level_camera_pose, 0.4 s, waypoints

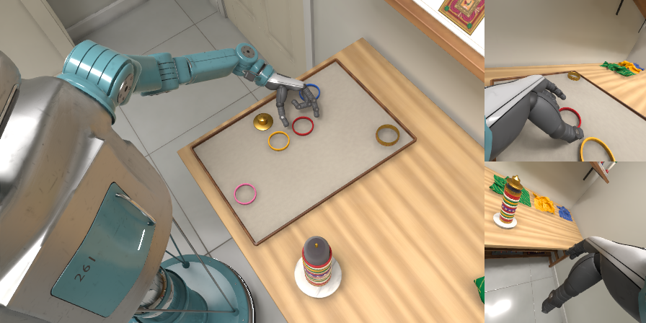R -98 814 -210, 0 100 0, 97 0 -24, 96, tips 15 -12 123, 21 106 124, 4 106 125. L -7 1078 697, 21 60 -77, -97 0 -26, 48, tips 15 -4 124, 15 -90 126, 7 -43 74. Base. Camera 1119, -14 87 47, 99 15 0
R475703197500600500597500476096t500500500i500500500m500500500 L498769424521560423403500474048t500500500i500500500m500500500 B500500500

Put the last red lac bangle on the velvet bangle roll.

L499776425521560423403500474048
